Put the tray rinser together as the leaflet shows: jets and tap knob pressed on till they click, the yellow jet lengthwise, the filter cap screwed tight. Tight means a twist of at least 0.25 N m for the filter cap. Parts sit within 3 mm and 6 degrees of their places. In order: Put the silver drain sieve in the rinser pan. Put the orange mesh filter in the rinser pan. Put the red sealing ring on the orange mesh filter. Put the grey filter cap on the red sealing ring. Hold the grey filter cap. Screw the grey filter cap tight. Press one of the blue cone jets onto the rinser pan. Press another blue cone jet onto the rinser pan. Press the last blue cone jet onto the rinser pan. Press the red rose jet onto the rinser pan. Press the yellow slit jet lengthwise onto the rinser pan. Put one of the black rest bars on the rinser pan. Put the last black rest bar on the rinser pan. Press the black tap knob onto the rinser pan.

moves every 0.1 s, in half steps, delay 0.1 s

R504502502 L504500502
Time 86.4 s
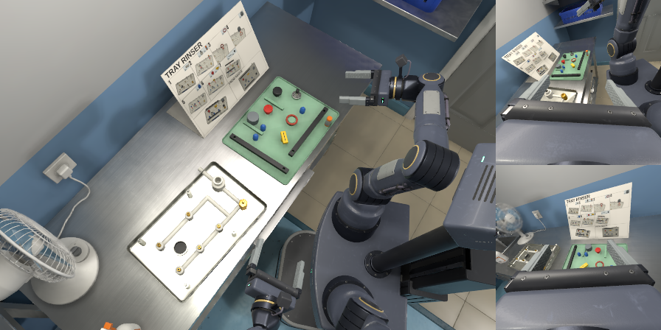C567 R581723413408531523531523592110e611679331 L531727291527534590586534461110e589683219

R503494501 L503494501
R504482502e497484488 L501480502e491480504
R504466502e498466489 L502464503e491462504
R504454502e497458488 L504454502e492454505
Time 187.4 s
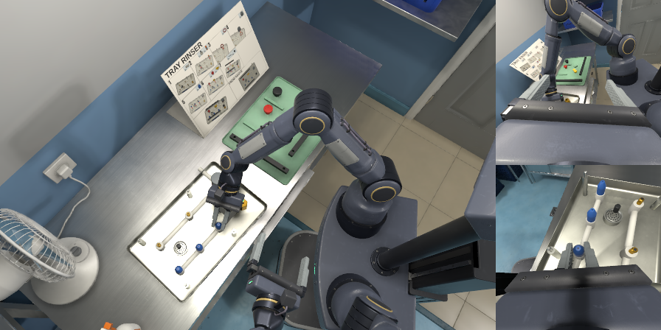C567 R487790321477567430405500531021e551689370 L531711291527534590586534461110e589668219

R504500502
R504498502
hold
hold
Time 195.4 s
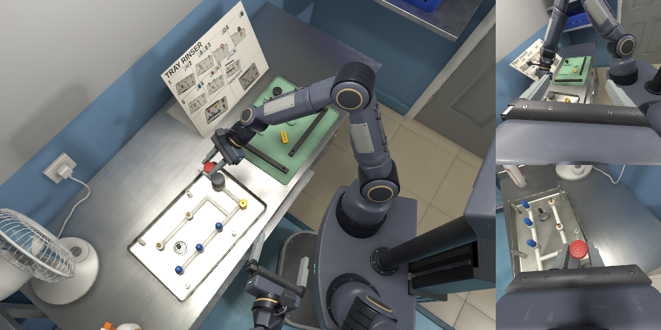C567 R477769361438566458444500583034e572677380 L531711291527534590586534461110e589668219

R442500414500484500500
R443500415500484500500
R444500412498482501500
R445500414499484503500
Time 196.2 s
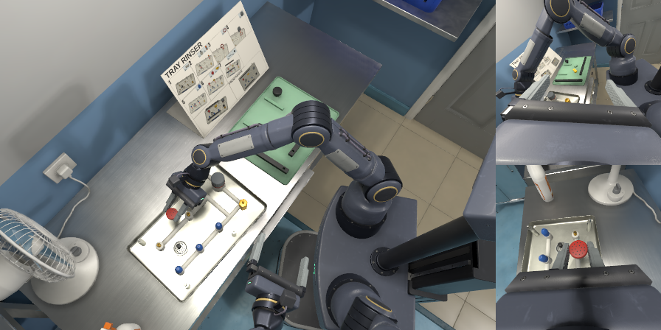C567 R450769322451566443424500565034e548690360 L531711291527534590586534461110e589668219

R459536436499488503500
R467550448501490502500
R479554468500494500500
R492552484498496501500
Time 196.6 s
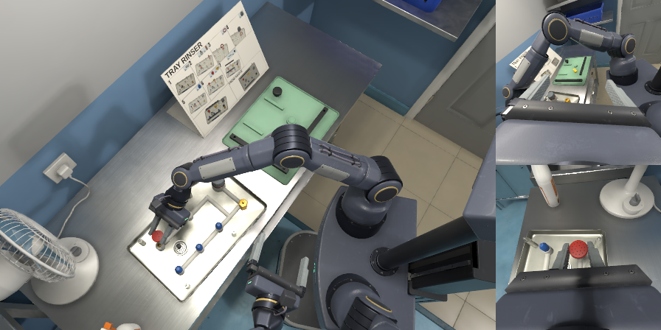C567 R441777307457566438418500557034e537702352 L531711291527534590586534461110e589668219

R499532498
hold
hold
hold
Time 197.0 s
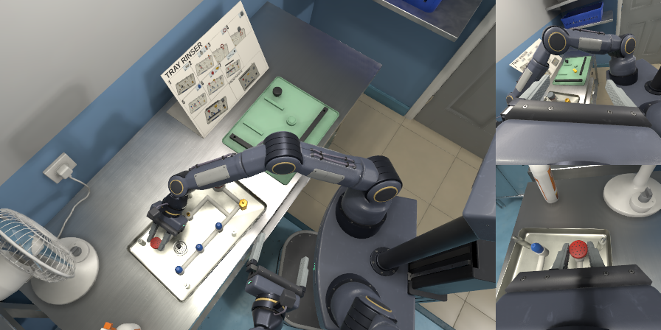C567 R439784305458565437417500556034e534708351 L531711291527534590586534461110e589668219

R504500502
hold
R506500501
hold
R504498502
R504498502
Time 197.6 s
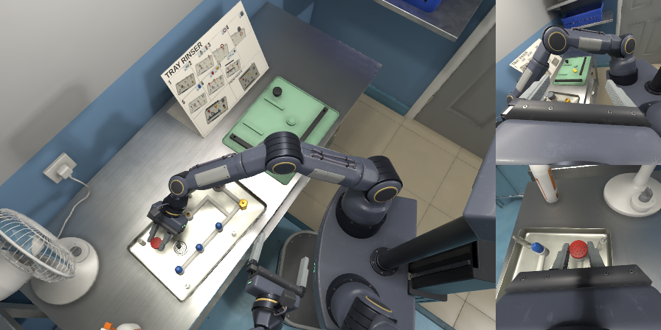C567 R439784305458565437417500556034e534708351 L531711291527534590586534461110e589668219

hold
R504500502
R504506502
R504514502
R504518502
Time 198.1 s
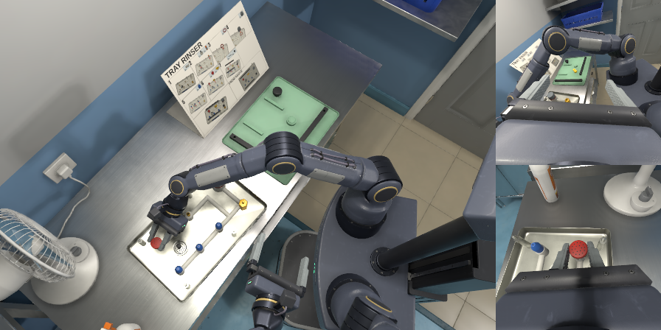C567 R439785305458565437417500556034e534708351 L531711291527534590586534461110e589668219

R504518502
R504518502
R504522502
R504524502
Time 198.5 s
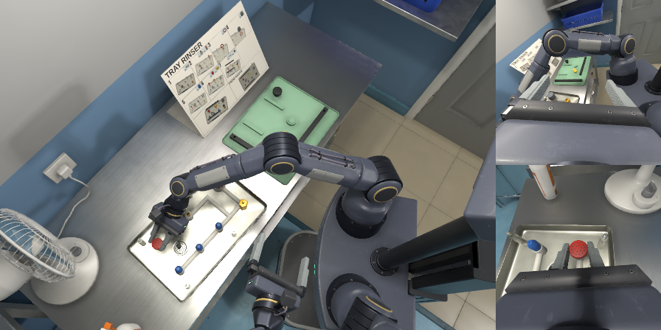C567 R439788305458565437417500556034e533710352 L531711291527534590586534461110e589668219

R504526502
R504516502
R504500502
R504498502
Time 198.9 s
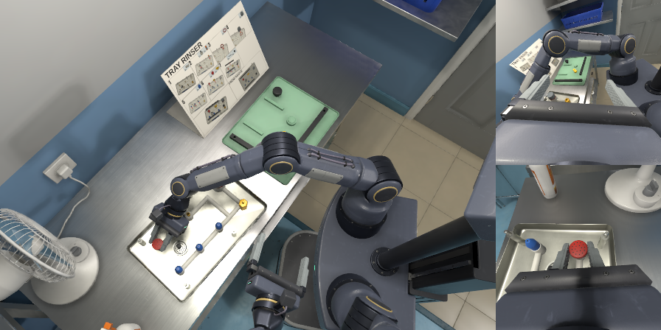C567 R439789305457565437417500556034e532711352 L531712291527534590586534461110e589668219

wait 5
R504496502
hold
hold
R504496502501500502513
hold
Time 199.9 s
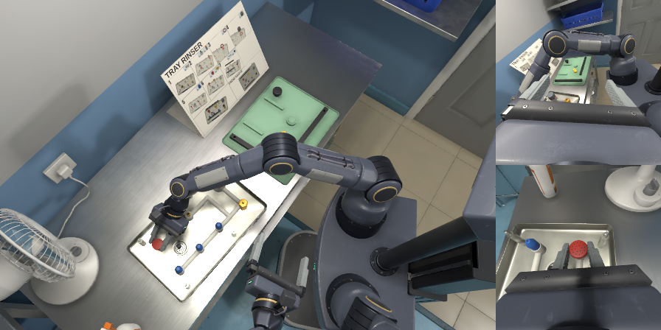C567 R439789305458565437417500556034e533711352 L531711291527534590586534461110e589668219

hold
hold
hold
hold
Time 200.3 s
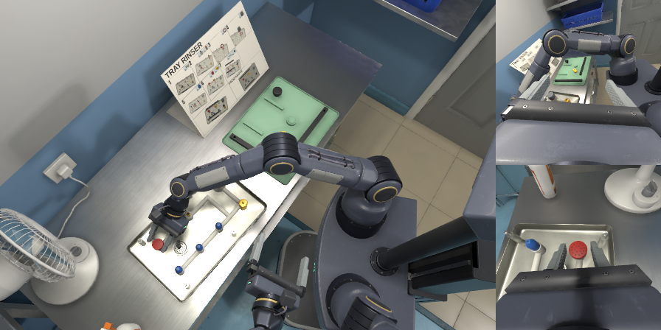C567 R439789305457565438417499556047e533710352 L531711291527534590586534461110e589668219

hold
hold
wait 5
R505478504500506500500
R508456509500514500500
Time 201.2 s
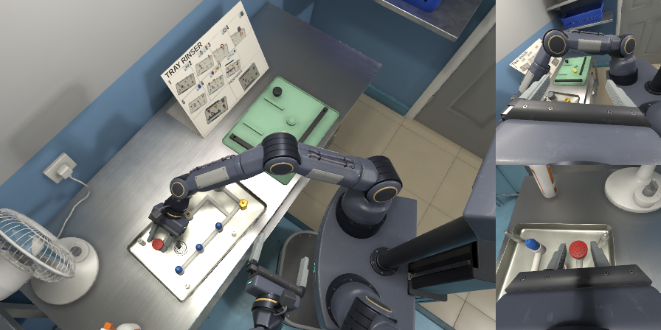C567 R439789305457566438417499556047e533710352 L531711291527534590586534461110e589668219

R516448518500524500500
R526458529500532500487
R535468539500536500500
R544476546500538500500
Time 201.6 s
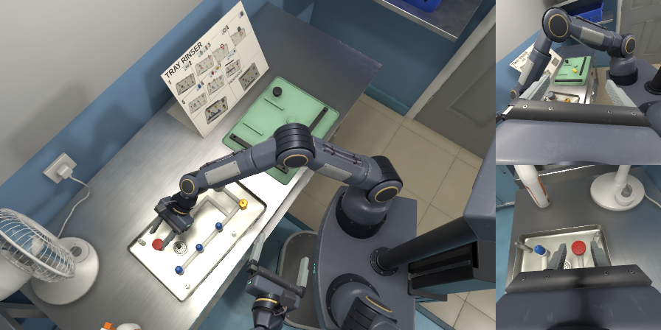C567 R443779310446565447430499571047e540698352 L531711291527533590586534461110e589668219

R548482550499538498500
R551488553499538498500
R553494556502538499500
R558498558502538499500
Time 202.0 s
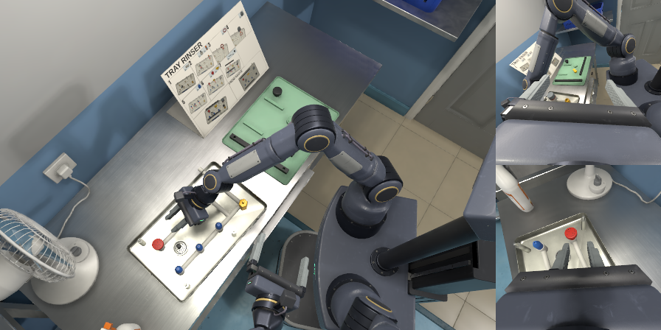C567 R453775320433566465453500588034e550687357 L531711291527533590586534461110e589668219

R565500561499538498500
R564502563499536498500
R563502562502536499500
R565502561502536499500
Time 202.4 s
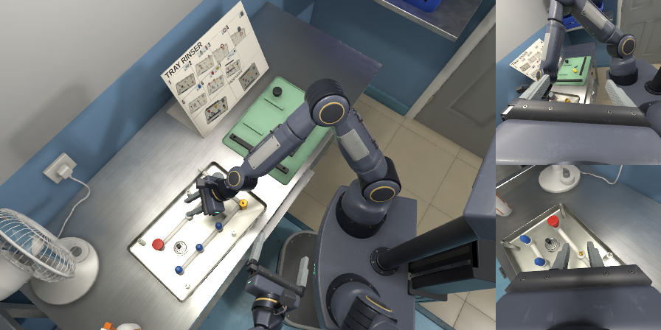C567 R465774334427566485480500598034e559683373 L531711291527534590586534461110e589668219

R564502559500536500500
R566502562500538500500
R566502562500538500500
R566502562499538498500
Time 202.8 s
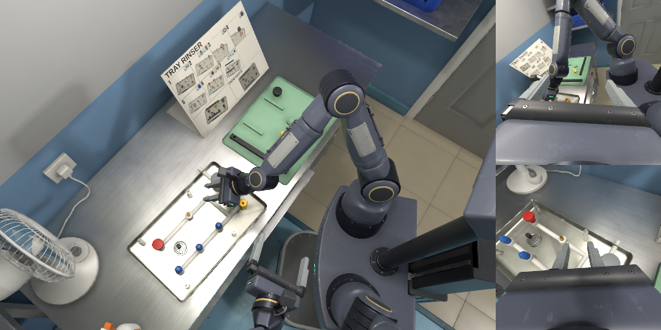C567 R479774347425566506508500600034e567680378 L531711291527533590586534461110e589668219

R566502562501538497500
R566502562501538497500
R566502562500538500500
R569502563500538500500
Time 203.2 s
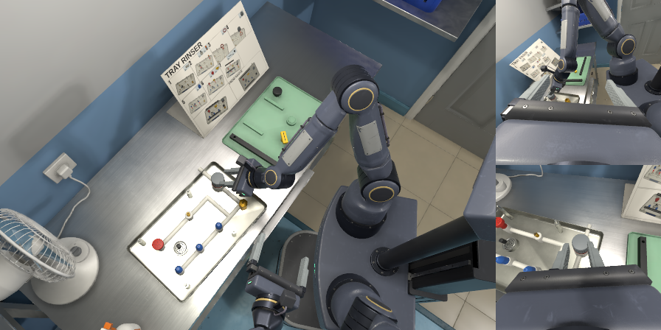C567 R493774360431567526536500593034e574676378 L531711291527533590586534461110e589668219

R569502563501538497500
R568502561499538498500
R570502562500538500500
R570502562500538500500
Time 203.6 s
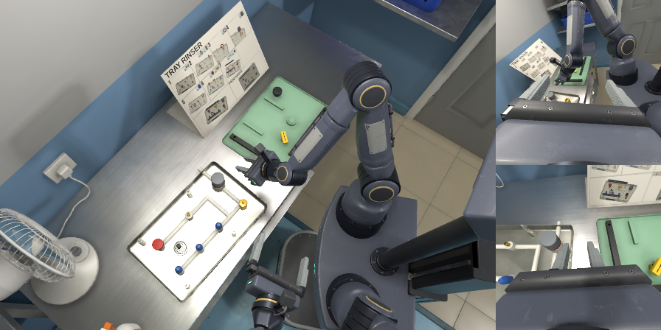C567 R507774373441567545560500580034e580673378 L531711291527533590586534461110e589668219

R569500560499538498500
R568500558499538498500
R572502561500538500500
R569504560500538500500
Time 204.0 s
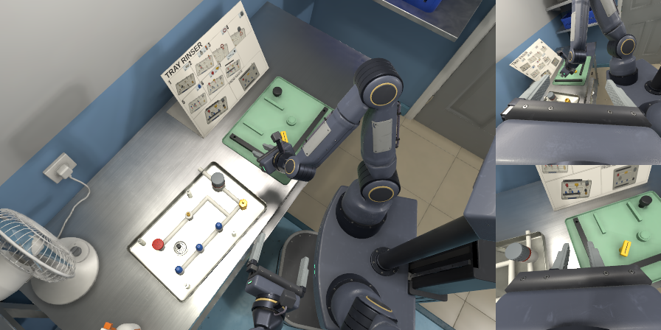C567 R522774386456568559580500559034e586671379 L531711291527533590586534461110e589668219

R571508559499538498500
R571512559499538498500
R570522557500538500500
R566534551500534500500
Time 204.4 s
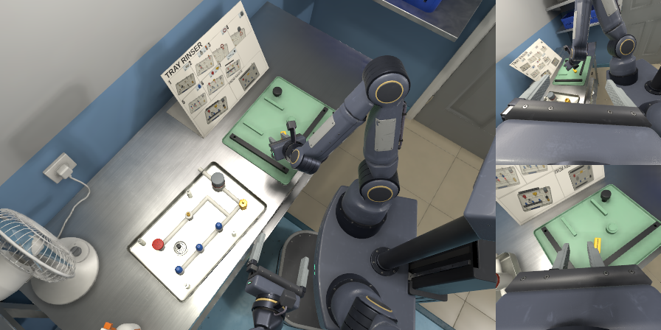C567 R537776399475568569594500534034e591671381 L531711291527533590586534461110e589668219

R548546538500524500500
R530548524500514500500
R514532510502506499500
hold
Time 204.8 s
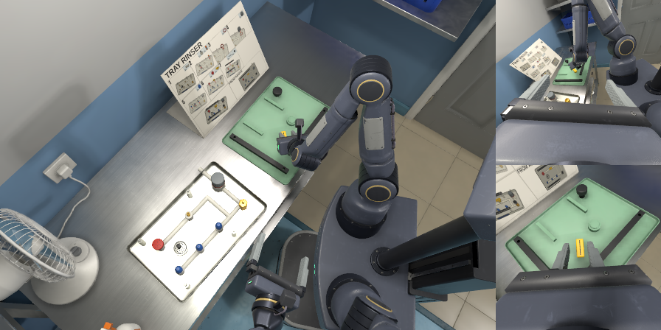C567 R546786405486568572598500519034e583674383 L531711291527534590586534461110e589668219

R504500502500500500500
R504500502
R502504503
R500514514
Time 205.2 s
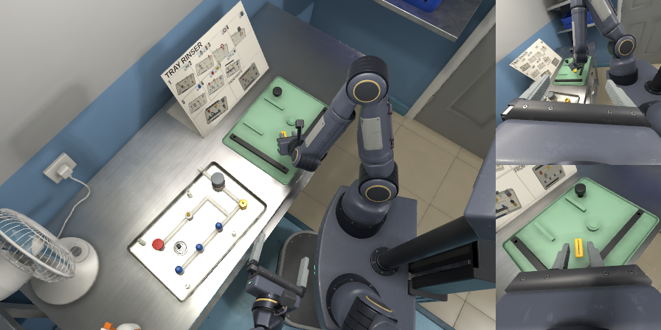C567 R546786405487568572598500518034e582675384 L531711291527534590586534461110e589668219

R499526524
R499536524
R499538517498500501500e459530521
R500536512
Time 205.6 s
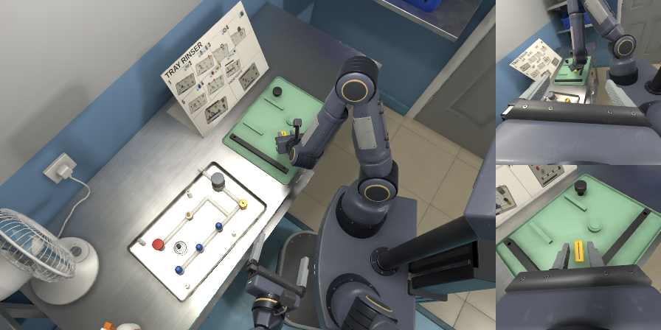C567 R545792409487568572598500518034e577678386 L531711291527534590586534461110e589668219

R502530506500500500466
R502520503
R504508502
hold
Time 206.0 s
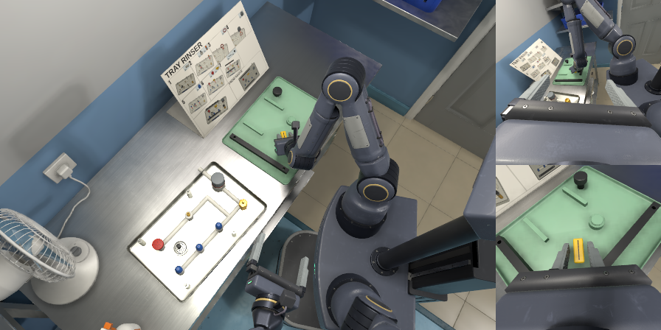C567 R545797410487568572598500518033e571683389 L531711291527534590586534461110e589668219

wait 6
R501502502
hold
hold
hold
R502474503
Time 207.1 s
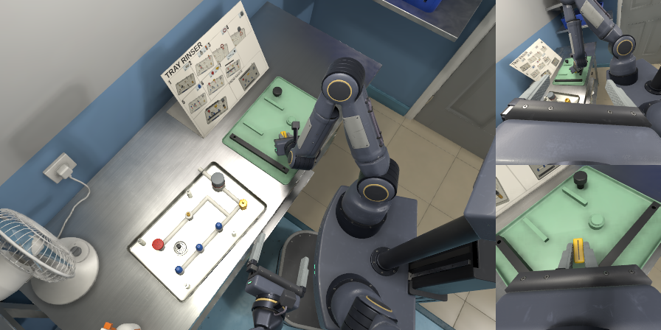C567 R545797410487568572598500518019e570683389 L531711291527534590586534461110e589668219

R501444502498498501500
R496434498498484501500
R491438494500470500500
R484446489501464502500
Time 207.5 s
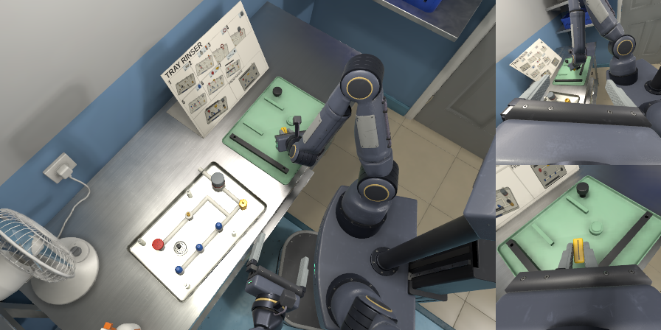C567 R544788410483569571597500523019e582676386 L531711291527533590586534461110e589668219

R478452484501464502500
R471460481500464500500
R468466476500464500500
R463472472500462500500
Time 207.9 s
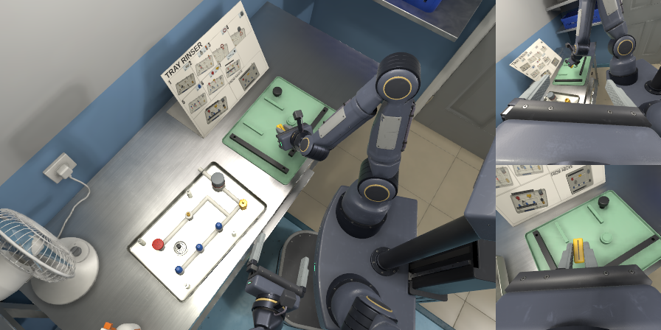C567 R539777406465568564588500548019e599670382 L531711291527533590586534461110e589668219

R461478468500462500500
R457482463498464501500
R455484460498464501500
R451488458500464500500
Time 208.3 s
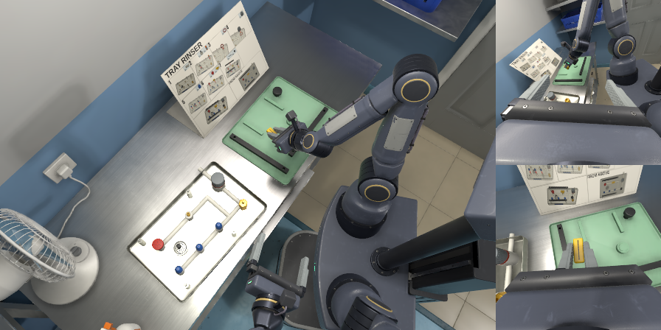C567 R530771399449569552571500571019e607668380 L531711291527534590586534461110e589668219

R451492458500464500500
R448496452498462501500
R445496452498462501500
R447500451500464500500
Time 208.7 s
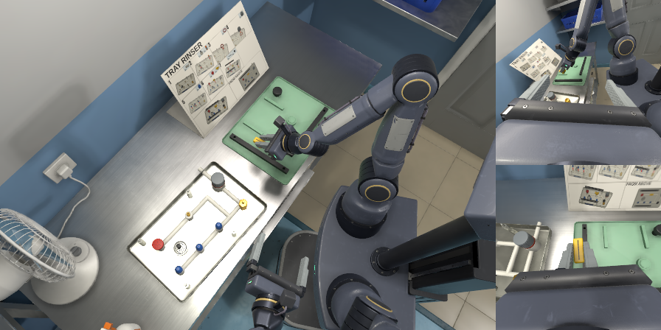C567 R519769388437569535549500587019e606668380 L531711291527534590586534461110e589668219

R447500451498464501500
R447500451498464501500
R447500451501464502500
R447502446501462502500
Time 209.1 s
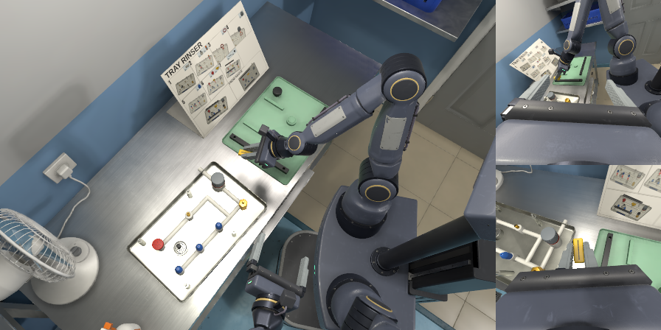C567 R506769377430569517523500597019e599669381 L531711291527534590586534461110e589668219

R448502448498462501500
R449500450498462501500
R449500450498464501500
R449502450500464500500
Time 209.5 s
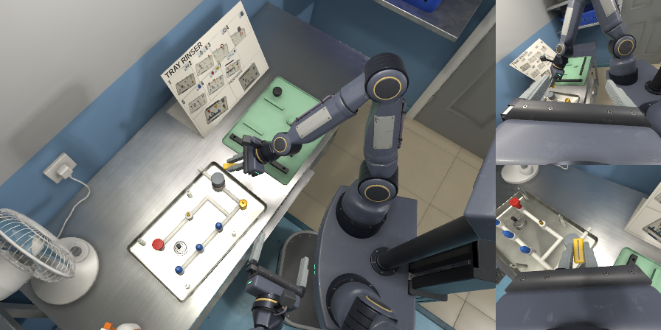C567 R494769365427569496495500600019e590672384 L531711291527534590586534461110e589668219

R449502447500464500500
R450500449498464501500
R452500450498464501500
R452502450498462501500
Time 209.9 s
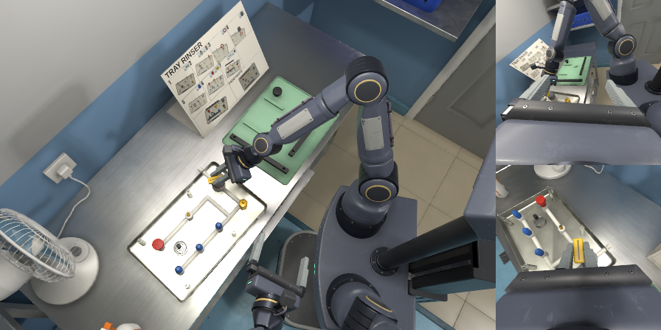C567 R482769353431569477468500595019e579676384 L531711291527534590586534462110e589668219

R452506448500462500500
R452512448500464500500
R454518451498466501500
R453530452498464501500
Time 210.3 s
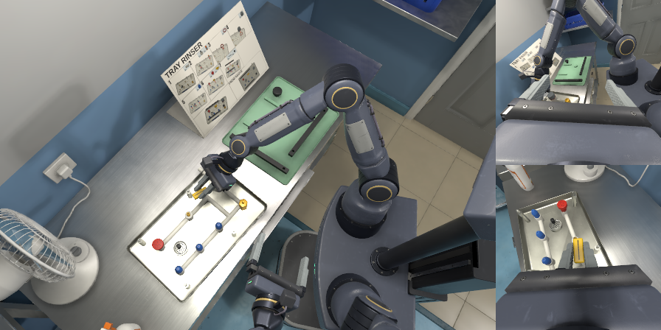C567 R471770341441569459443500582019e567681382 L531711291527534590586534462110e589668219

R459542458501468502500
R473548470499478503500
R488548484498488501500
R496532498
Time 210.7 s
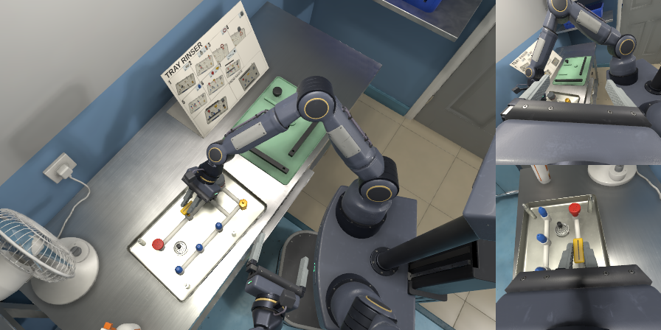C567 R462779332452569446425500566019e553692382 L531711291527534590586534462110e589668219

hold
hold
hold
R503506501
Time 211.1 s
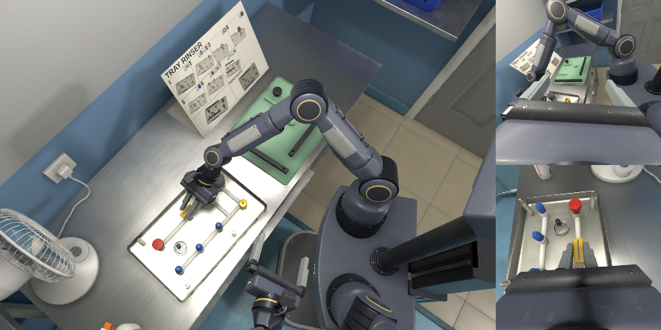C567 R461783331453569445424500565019e550696382 L531711291527534590586534461110e589668219

R504514500501500502500
R504518500
R503518501
R504518502
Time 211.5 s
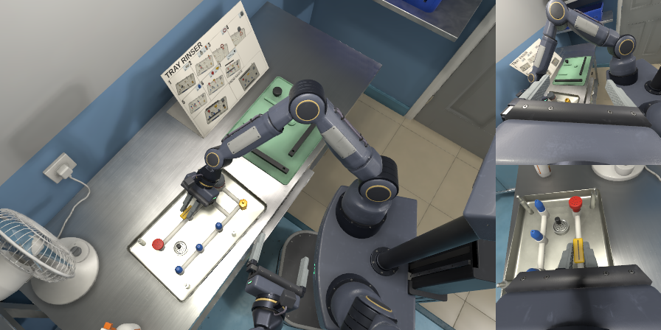C567 R461785331452569445424499565019e550697383 L531711291527534590586534461110e589668219

R503524501
R503526501
R503526501
R503514501
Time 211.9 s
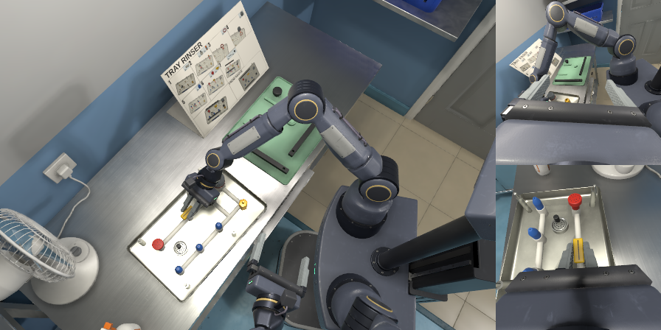C567 R461788331452568445424499565019e549699384 L531711291527534590586534461110e589668219

R503500501
R503498501
hold
hold
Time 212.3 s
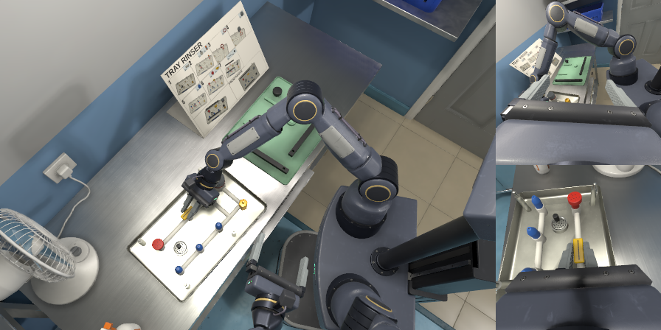C567 R461788331452569445424499565019e549699384 L531712291527534590586534461110e589668219

hold
R503498501500500500512
hold
hold
hold
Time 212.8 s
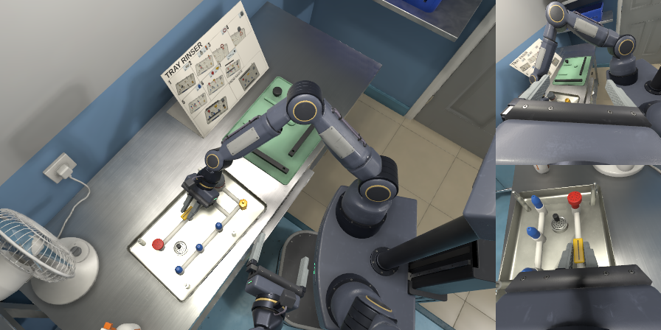C567 R461788331452569445424499565026e549698383 L531711291527534590586534461110e589668219

hold
hold
R503478505500506500500
R506458510498514501500
R517454522498524501500
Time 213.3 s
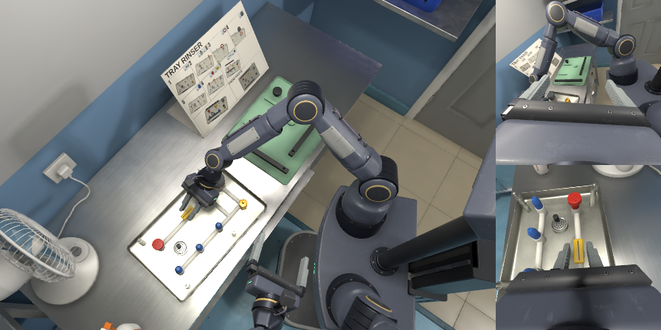C567 R461786331451569446425499567031e549697383 L531711291527534590586534461110e589668219

R525462536500532500500
R534472545500536500500
R540480551500538500500
R544486557500538500500
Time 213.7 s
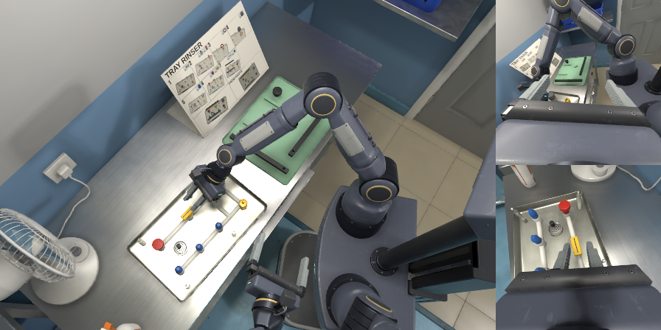C567 R465778338440568458442499581031e559687382 L531711291527533590586534461110e589668219

R546490561498538501500
R549494561498536501500
R551496565500536500500
R554498565500538500500
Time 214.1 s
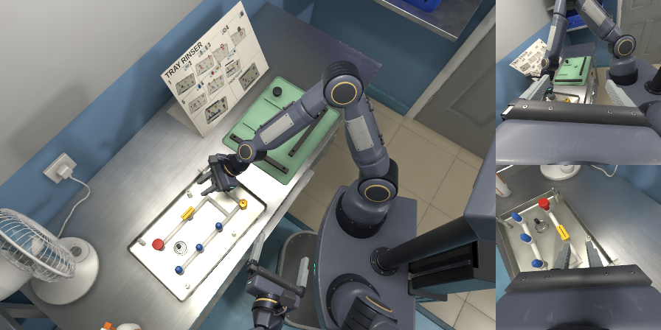C567 R474775350431568476467500594031e570682387 L531711291527533590586534461110e589668219

R556502569500538500500
R556502569500536500500e529488501
R556502569500536500500e527486494
R558502568500538500500e525488494
